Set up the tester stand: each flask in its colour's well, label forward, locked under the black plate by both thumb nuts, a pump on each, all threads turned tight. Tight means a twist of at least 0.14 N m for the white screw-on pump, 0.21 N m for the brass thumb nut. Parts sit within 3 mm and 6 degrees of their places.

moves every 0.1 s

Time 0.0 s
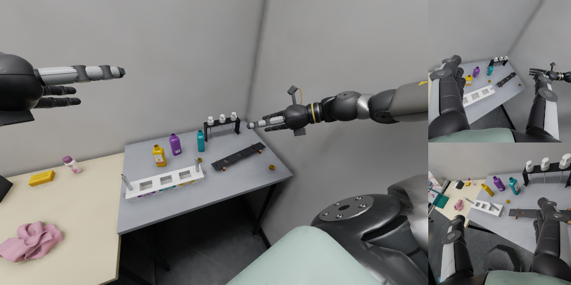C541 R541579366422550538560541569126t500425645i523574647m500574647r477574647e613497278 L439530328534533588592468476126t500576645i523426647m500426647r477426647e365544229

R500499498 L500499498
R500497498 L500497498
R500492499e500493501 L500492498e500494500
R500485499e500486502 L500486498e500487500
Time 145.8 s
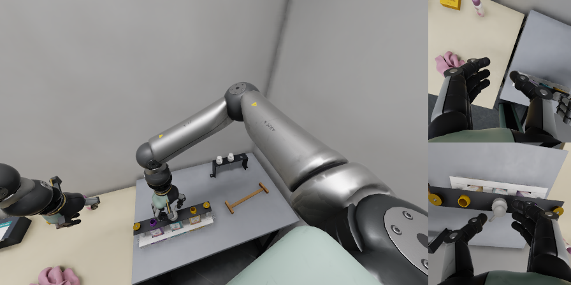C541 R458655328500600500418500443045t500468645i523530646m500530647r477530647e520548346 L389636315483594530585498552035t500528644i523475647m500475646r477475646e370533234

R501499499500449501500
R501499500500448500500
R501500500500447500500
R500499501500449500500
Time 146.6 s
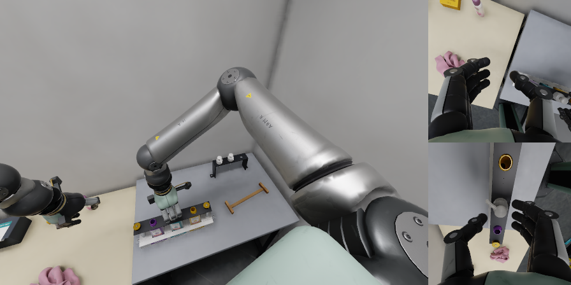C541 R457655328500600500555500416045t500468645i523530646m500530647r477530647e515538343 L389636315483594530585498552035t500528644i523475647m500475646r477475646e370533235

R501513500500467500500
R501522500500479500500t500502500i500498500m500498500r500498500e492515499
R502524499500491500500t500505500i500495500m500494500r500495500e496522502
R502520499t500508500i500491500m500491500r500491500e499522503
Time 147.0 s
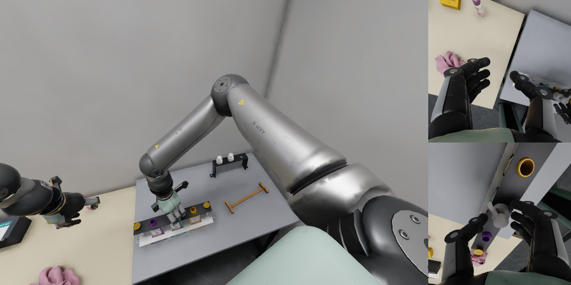C541 R457663328501600500575499434041t500469645i523528646m500528647r477528647e512542342 L389636315483594530585498552035t500528644i523475647m500475646r477475646e370533235

R502510500t500511500i500489500m500489500r500489500e502514503
Rt500502500i500499500m500499500r500499500e501506501
Rt500511496i500497498m500495498r500497498
Rt500522490i500492496m500487495r500492496
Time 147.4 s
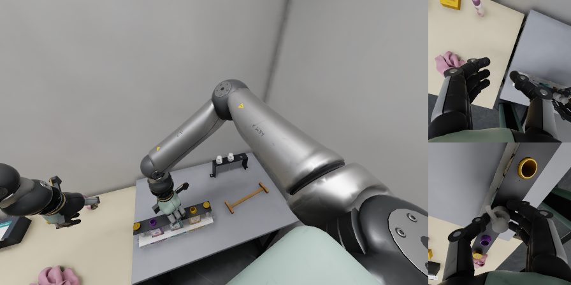C541 R457666328500600500575500434031t500477644i523521645m500525647r477520646e512545342 L389636315483594531585498552035t500528644i523475647m500475646r477475646e370533235

Rt500529486i500487495m500482494r500487495
Rt500525488m500480493
R500499499t500525488i500490497m500471490r500489497
Rt500519492i500496500m500471491r500495499
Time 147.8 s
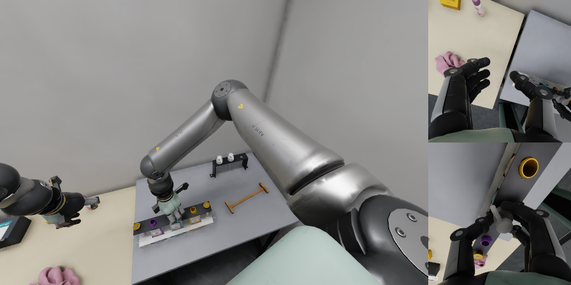C541 R457666328501600500575499434028t500483642i523511642m500528647r477511642e512545342 L389636315483594530585498552035t500528644i523475647m500475646r477475646e370533234

R500498499t500515494i500499501m500473492r500499501
R500498499500500501500t500517493i500498500m500472491
Rt500516494i500499500m500474492r500501501
R501499500
Rt500515494
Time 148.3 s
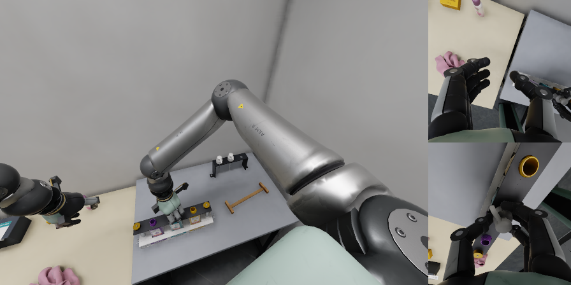C541 R457666328500600499575499434028t500482643i523511643m500528647r477510644e512545342 L389636315483594531585498552035t500528644i523475647m500475646r477475646e370533234

R501499501t500515495
R501499501500514500500t500514495m500475493
R501499500500536500500t500513495
R502499500501550500500t500513495i500500501m500476493e508514505
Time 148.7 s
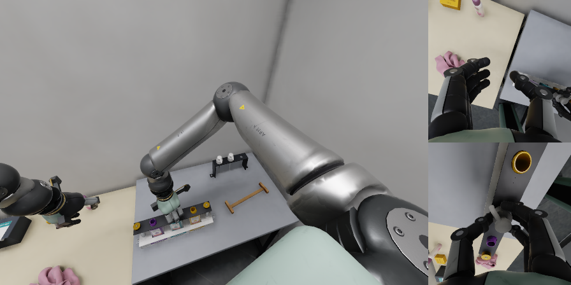C541 R457666328500600499556499417029t500481644i523511643m500527647r477510644e514548343 L389636315483594531585498552035t500528644i523475647m500475646r477475646e370533235

R502499499501554500500r500501501
R501499499500554500500t500515494i500499499m500475492r500501500
R501499499500555500500t500516493i500498499r500499500e507516504
R500499499501554500500t500518493i500497499m500474492r500498500
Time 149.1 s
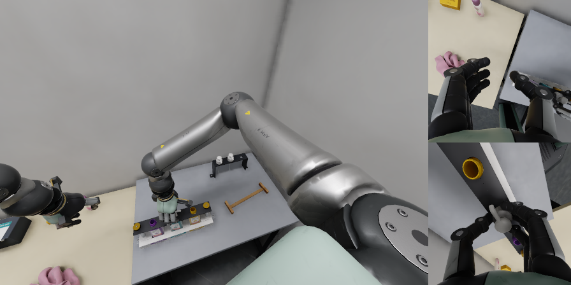C541 R457666328500600499478499402029t500481644i523510643m500527647r477510644e517554345 L389636315483594530585498552035t500528644i523475647m500475646r477475646e369533234

R500499498501554500500t500517493r500499500
R500499498500553500500i500498499e504514501
R499500498500554500500t500516494i500499500m500476493r500501500
R499499499501554500500m500478494
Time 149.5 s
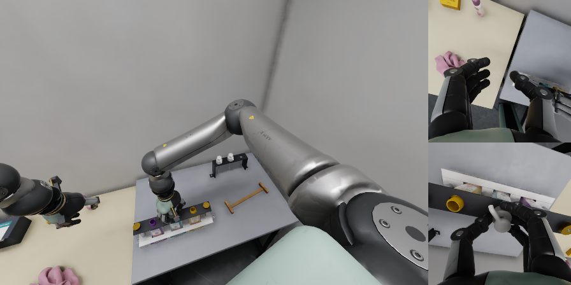C541 R458666328500600500414500449028t500480644i523510643m500526647r477509644e520561346 L389636315483594531585498552035t500528644i523475647m500475646r477475646e369533235

R499499498501553500500t500515494i500501500r500502500e501513499
R499500499500554500500m500477493r500502501
R498500499500554500500t500514495i500501500m500478493r500502501e499506499
R499499499501555500500e497501499
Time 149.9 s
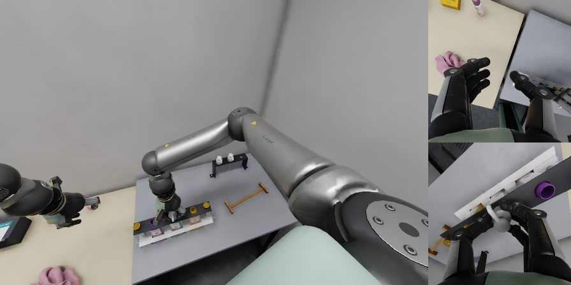C541 R458666328500600500404500527029t500479644i523510643m500526648r477511644e522565346 L389636315483594531585498552035t500528644i523475647m500475646r477475646e369533235

R498500499501554500500i500502501r500499500
R499500500500540500500t500516494r500498499
R500499501500519500500
Rt500516494m500482495
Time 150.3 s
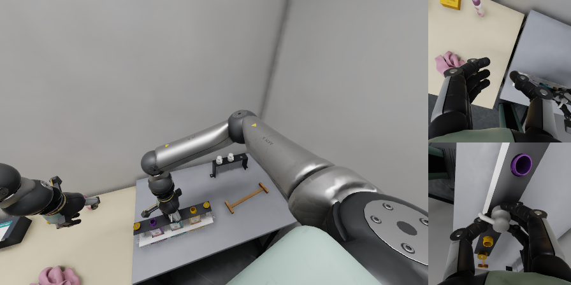C541 R458666328500600500432500574029t500478645i523511644m500525647r477510644e522568346 L389636315483594530585498552035t500528644i523475647m500475646r477475646e370533235

Rm500481494
Rt500515495
Rt500507498i500501500m500491498
Rt500499500i500500499m500499500
Ri500501500m500501500r500501500
hold
Rt500500499i500503501m500501500r500502501
Rt500500499i500504501m500502500r500503501
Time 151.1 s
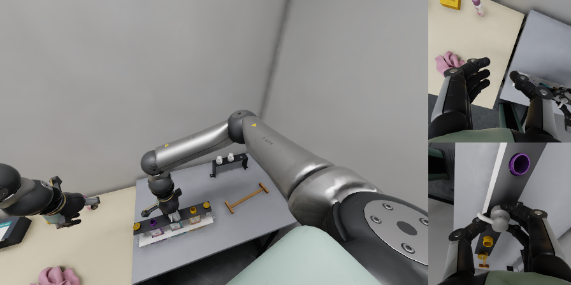C541 R458666328500600500433500574033t500475645i523511643m500526648r477511644e522568346 L389636315483594530585498552035t500528644i523475647m500475646r477475646e370533235

Rt500496500i500509502m500505500r500507501
Rt500494500i500516502m500505499r500513501
Rt500493500m500502499r500513502
Rt500496500i500509501m500499499
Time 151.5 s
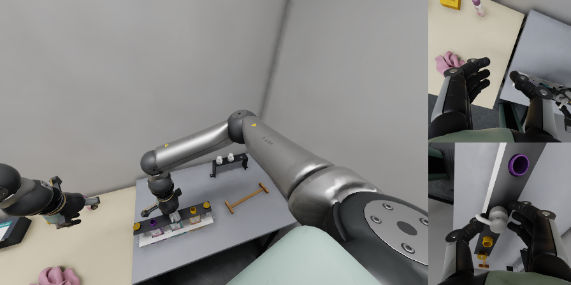C541 R457666328500600500433500574043t500470645i523525646m500530647r477523646e522568346 L389636315483594530585498552035t500528644i523475647m500475646r477475646e370533234

Rt500499500m500497500r500506501
Rt500502500i500501501
R501500499500487500500e497494500
R501500499500465500500t500501500i500501501r500500501
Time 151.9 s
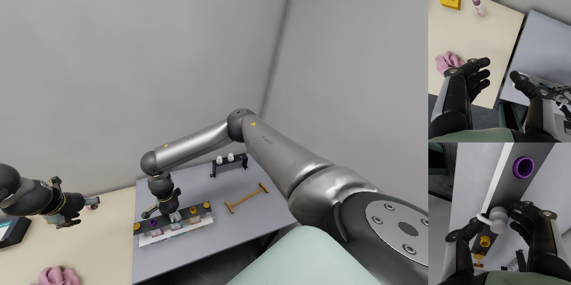C541 R457666328500600500422500563040t500470645i523527647m500528647r477527646e522567346 L389636315483594530585498552035t500528644i523475647m500475646r477475646e370533234

R501499500500465500500t500503500i500497500m500496500r500496500
R502499500500484500500t500505500i500495500m500495500r500495500
Rt500505500i500495500
Rt500501500i500499500m500499500r500499500
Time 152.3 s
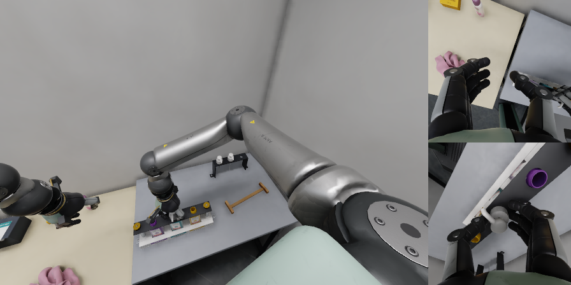C541 R458666328500600500410500543033t500473645i523523647m500524647r477523647e521564346 L389636315483594531585498552035t500528644i523475647m500475646r477475646e370533234

R501499499500500501500t500506498i500498499m500497499r500498499
R501499499t500512496i500496498m500494498r500495498
R501499500500495500500t500515495i500494498m500492497r500493498
R501499500500488500500t500512496r500495499
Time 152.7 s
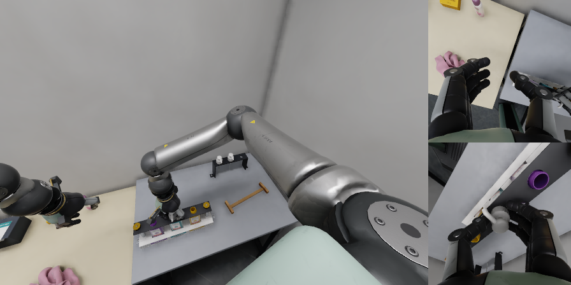C541 R458666328500600500407500538030t500477644i523519645m500524647r477518645e521564346 L389636315483594531585498552035t500528644i523475647m500475646r477475646e370533235

R501499500500489500500t500504499i500500501m500496499r500500501
R501499501500495500500t500498500i500503501m500499500r500504501
Rt500497501i500504501m500499500r500505501
Ri500504500m500501500r500504500
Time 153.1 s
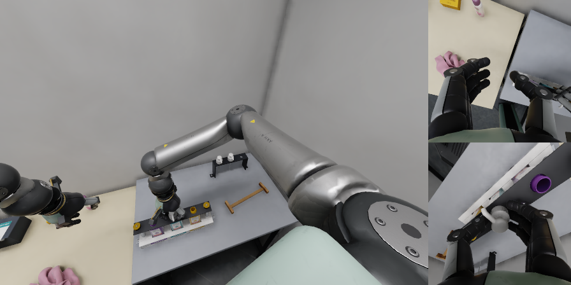C541 R458666328500600500405500531033t500474644i523521646m500525647r477521646e521564346 L389636315483594530585498552035t500528644i523475647m500475646r477475646e370533235

Rt500498500i500503500r500503500
R501499499t500498500i500503500m500502500r500503500
Rt500495500i500505500m500505500r500506500
Rt500495500i500506501r500506501
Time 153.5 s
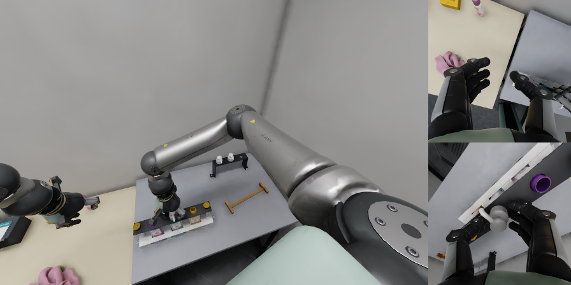C541 R458666328500600500405500531037t500472645i523525646m500527647r477524646e521564346 L389636315483594530585498552035t500528644i523475647m500475646r477475646e370533234

Rr500505501
Rt500498500
Rr500502500
Ri500501500
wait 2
R501482499
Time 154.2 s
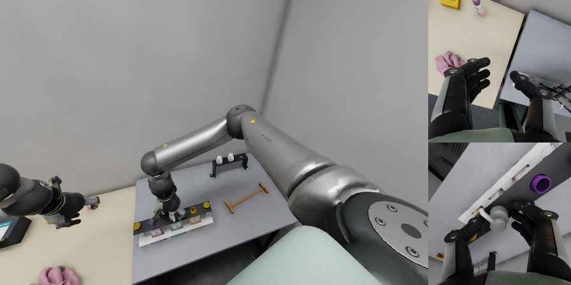C541 R458666328500600500405500531044t500468645i523530647m500530647r477530647e521564346 L389636315483594530585498552035t500528644i523475647m500475646r477475646e370533234

R502465501501497501500e502470503
R510457511504487502500e511455505
R519458520507475504500i500501500r500501500e527458507
R527468530510464505500e542469508
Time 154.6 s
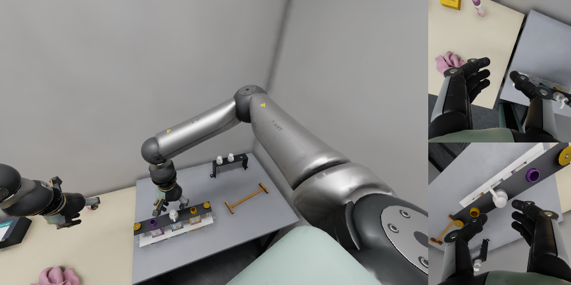C541 R461650332496600506401495512044t500468645i523530647m500530647r477530647e528549348 L389636315484594531585498552035t500528644i523475647m500475646r477475646e370533235

R533478538514456504500e551477507
R537484542516452501500e551481503
R537488541516452498500e552486500
R536490543516451494500e548488497
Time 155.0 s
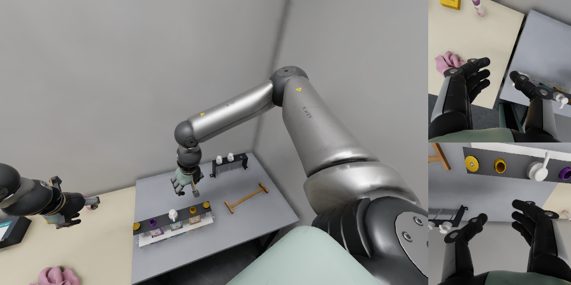C541 R475642350484597521417498444044t500468645i523530647m500530647r477531647e550539350 L389636315483594530585498552035t500528644i523475647m500475646r477475646e369533234

R535492542515452490500
R534495541514454487500
R533497541512454485500
R533500541510455484500e522493494
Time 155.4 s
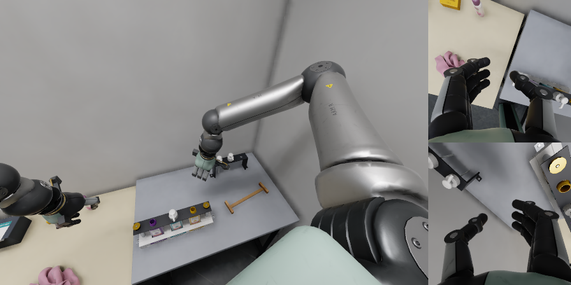C541 R490640369484594529475524406044t500468645i523530647m500530647r477531647e567536347 L389636315483594530585498552035t500528644i523475647m500475646r477475646e369533234

R533502541507455483500
R533504541505455483500
R533508540502454483500
R532512539499453483500e491498502
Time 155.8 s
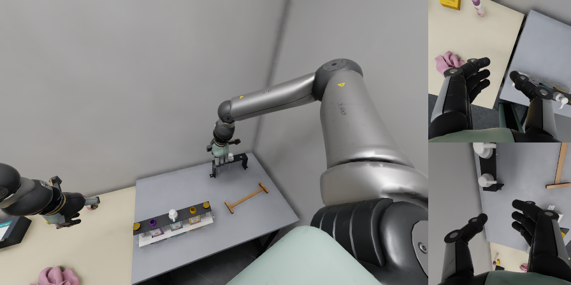C541 R505642387489596526546528416044t500468645i523530647m500530647r477531647e573535345 L388636315483594530585498552035t500528644i523475647m500475646r477475646e369533234

R530516539495453485500e480499505
R530518539492453486500
R528520536491455489500e468519510
R524518533490459492500e468531510
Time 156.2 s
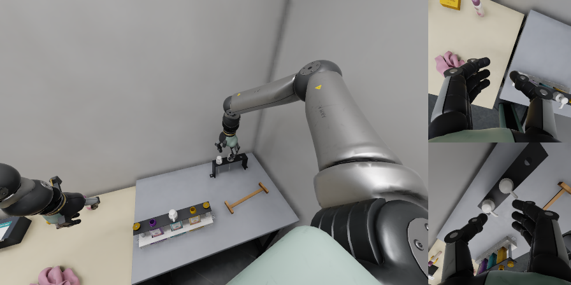C541 R518651404496599510593507465044t500468645i523530647m500530647r477531647e562538348 L389636315483594530585498553035t500528644i523475647m500475646r477475646e369533234

R520515524492468495500e469533508
R514510516494478497500e473526506
R507504506498489498500e484515503
R502499500e493508501
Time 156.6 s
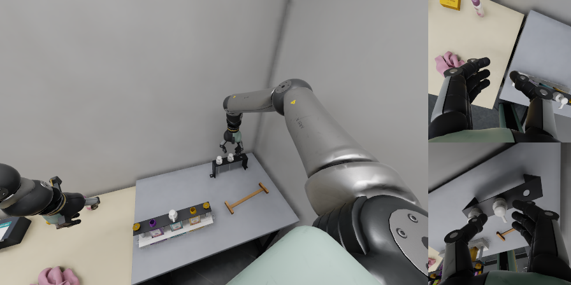C541 R525656412500600499600500499044t500468645i523531647m500530647r477531647e553548350 L389636314483594530585498552035t500528644i523475647m500475646r477475646e369533234

R500498498e496504501
R500499498500500500500
hold
hold
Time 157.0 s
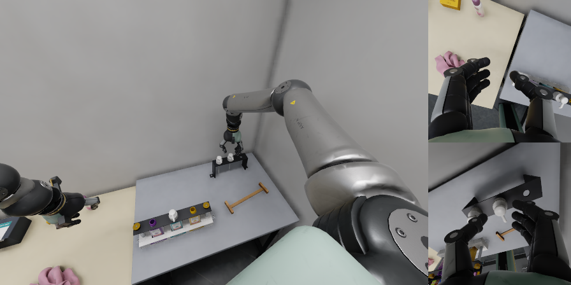C541 R524656412500600499600500499044t500468645i523531647m500530647r477531647e553548351 L389636315483594530585498553035t500528644i523475647m500475646r477475646e369533234

hold
hold
R501498497
hold
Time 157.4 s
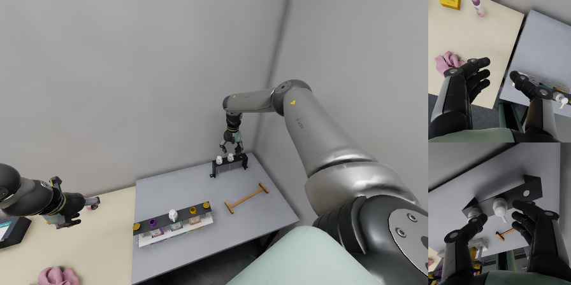C541 R525656412500600499600500499044t500468645i523531647m500530647r477531647e553548350 L389636314483594530585498552035t500528644i523475647m500475646r477475646e369533234

hold
hold
R500508497500499500500i500499500r500499500
R501517497501498500500e497518501
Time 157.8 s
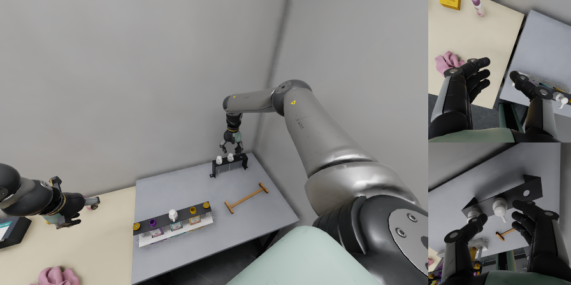C541 R525657412500600499600500500044t500468645i523530647m500530647r477530647e553549351 L389636314483594530585498553035t500528644i523475647m500475646r477475646e369533234

R502522497e497524502
R502523498t500501500i500498500m500498500r500498500e494525500
R501519498t500505500i500495500m500494500r500495500e492521500
R500513498t500508500i500495500r500492500e492516500
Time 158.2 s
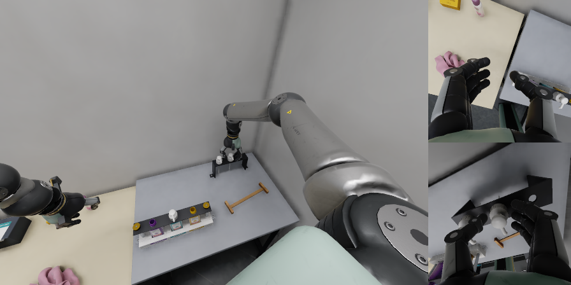C541 R525666412501600500600499501043t500469645i523529647m500529647r477529647e553558351 L389636314483594530585498552035t500528644i523475647m500475646r477475646e369533234

R500506498i500495500m500494500r500495500
Ri500495500m500494500r500495500
Rt500505500i500495500r500496500
Rt500505499i500498499m500497499r500497499
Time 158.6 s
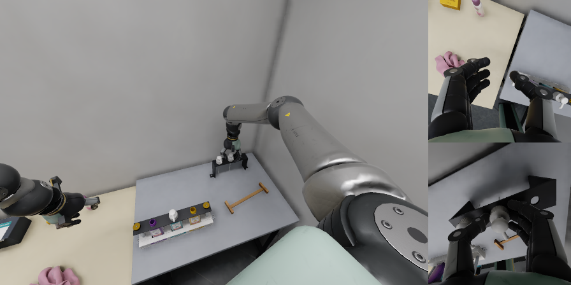C541 R525669412501600500600499501031t500475645i523522647m500524647r477522647e552559351 L389636315483594530585498552035t500528644i523475647m500475646r477475646e369533234

Rt500517494i500493498m500491497r500492498
Rt500527488i500488496m500485495r500488496
Rt500523490i500490497r500490497
Rt500519492i500493498m500481494r500493498
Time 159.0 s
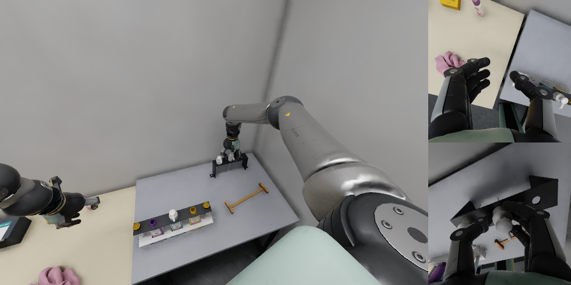C541 R525668412500600500600500501028t500482643i523514644m500527647r477512644e552559351 L389636315483594530585498552035t500528644i523475647m500475646r477475646e370533234

R503491498t500513496i500498500m500483496r500499500
R503476499t500511497i500499500m500484496r500502501e505493499
R502459499t500509497m500485496r500504501
R501445499t500507498i500500499m500486497r500504502
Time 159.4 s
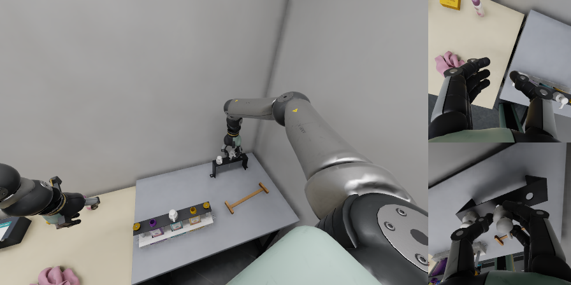C541 R525659412500600501600500501028t500482644i523514644m500528648r477511644e556555350 L389636314483594530585498552035t500528644i523475647m500475646r477475646e369533234

R498440495t500505498i500501500m500487497r500504501
R495440490502500501500t500503499i500502501m500488497r500504501
R491449482506500502500t500503499i500503501e529469491
R486463472511500503500t500502500m500486497e537476488
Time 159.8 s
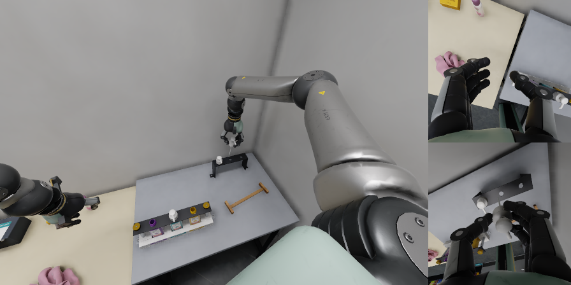C541 R523635408498600505600501501029t500480644i523516645m500527647r477516645e567540348 L389636314483594530585498553035t500528644i523475647m500475646r477475646e370533234

R482473465513500504500t500504499i500501500m500486496r500500501
R478476460513500504500t500506498r500499500
R473476454513500505500t500508498i500499500
R470481449510500505500m500488497
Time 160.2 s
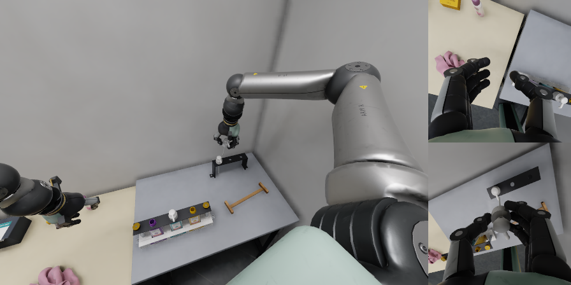C541 R514625394493597523600507502029t500478645i523517645m500525647r477516646e582536342 L388635315483594530585498552035t500528644i523475647m500475646r477475646e369533234

R469487448506499504500
R468492448502499504500t500507498m500490498e488491503
R469497448499500503500
R469502447495500501500t500505498i500501500r500501500
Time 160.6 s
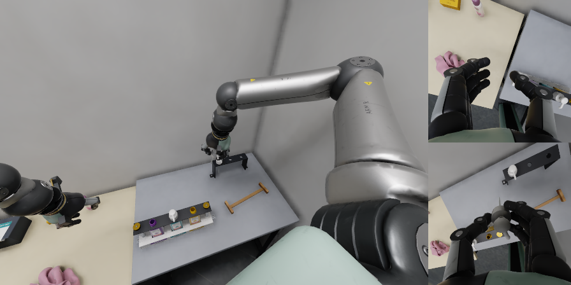C541 R499620370486594531599513503029t500478645i523516645m500525647r477516645e579533343 L388636315483594530585498552035t500528644i523475647m500475646r477475646e369533235

R468506447492499500500m500491498
R468509449490500497500t500504499e454494510
R469513450487500494500t500505498m500489497e446495509
R471516453485500492500t500507498m500488497r500499500e445498506
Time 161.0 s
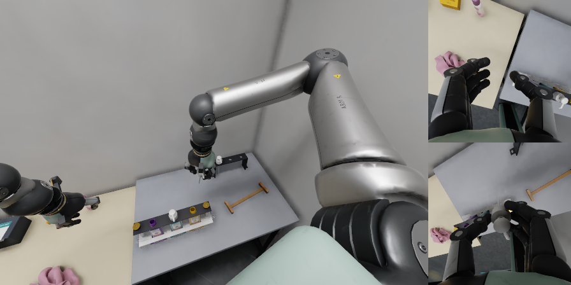C541 R485625347491598517600509501030t500478645i523517645m500525647r477516645e559530347 L388636315483594530585498553035t500528644i523475647m500475646r477475646e369533235

R474517458485500492500i500499500e448501503
R482517471489500494500t500508498
R491515484494500497500
R498510493t500507498
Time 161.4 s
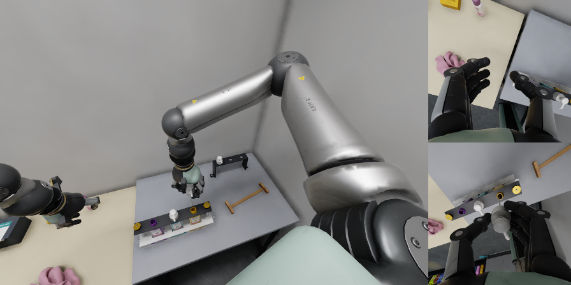C541 R478633334500600501600500500029t500478645i523516645m500525647r477515645e543532348 L389636315483594530585498552035t500528644i523475647m500475646r477475646e370533235

R502503498m500490497
R502500499t500506498i500501500
Rr500501500
Rt500505499
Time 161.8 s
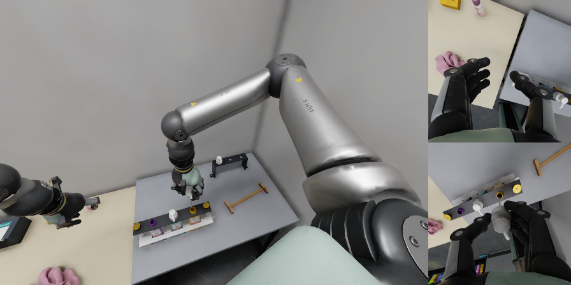C541 R477634334500600500600500500029t500478645i523517645m500525647r477515645e542533348 L389636315483594530585498553035t500528644i523475647m500475646r477475646e369533234

Rm500489497
hold
Rt500506498
hold
hold
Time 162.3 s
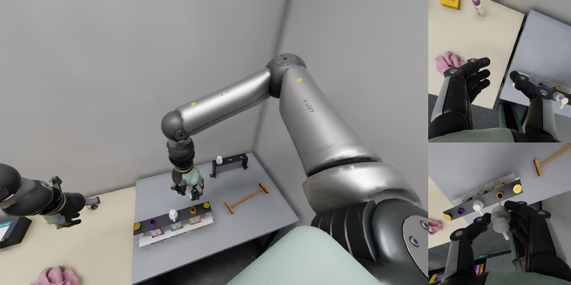C541 R477634334500600500600500500029t500478645i523517645m500525647r477516645e543533348 L389636315483594530585498552035t500528644i523475647m500475646r477475646e370533235

hold
R501500500t500507498
Rr500499500
hold
hold
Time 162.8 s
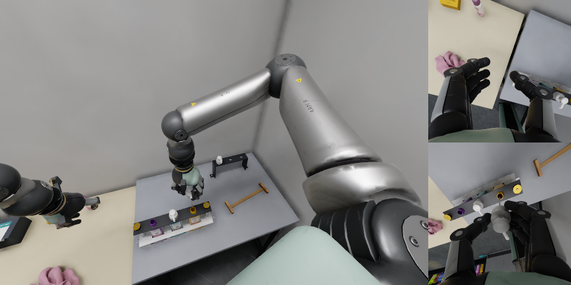C541 R477634334500600500600500500029t500478645i523517645m500525647r477516645e543533348 L389636315483594530585498552035t500528644i523475647m500475646r477475646e370533235

R502509498
R503520498
R501528499500500499500
R499530500500499499500
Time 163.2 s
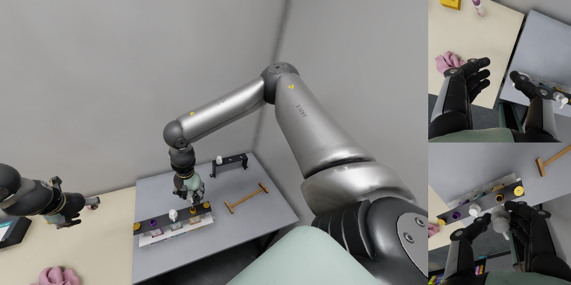C541 R477643334501600500600499500029t500478645i523517645m500525647r477515645e541538349 L389636315483594530585498552035t500528644i523475647m500475646r477475646e369533235

R499527499500499499500
R499519499500499499500
R500509499
hold
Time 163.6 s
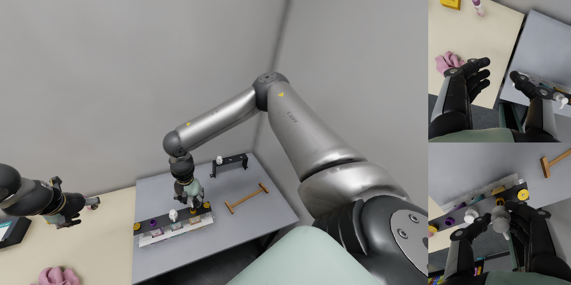C541 R477650334502600500600498502029t500478645i523517645m500525647r477515645e537543349 L389636315483594530585498552035t500528644i523475647m500475646r477475646e370533234

hold
hold
R501499499
Rt500506498r500501500
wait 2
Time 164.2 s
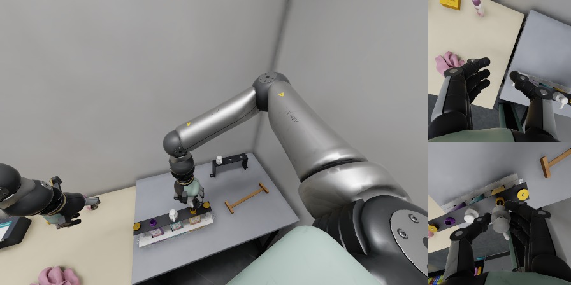C541 R477650334502600500600498502029t500478645i523517645m500525647r477516645e538543350 L389636315483594530585498552035t500528644i523475647m500475646r477475646e370533234

R501510498
R502522498500500499500t500507498
R502527499m500489497r500499500e490514500
R501524499i500499500
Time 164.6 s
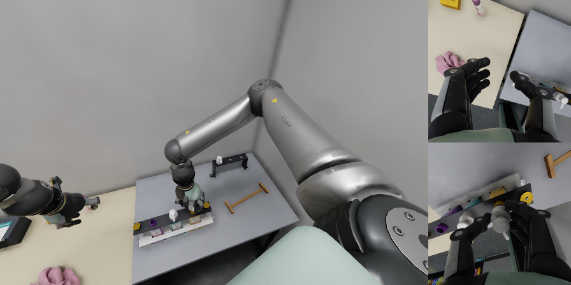C541 R477659334503600500600497502029t500478645i523517645m500525647r477516645e535547350 L389636315483594530585498552035t500528644i523475647m500475646r477475646e370533235

R501519499500500500500
R501513499
R501509499
R501507499
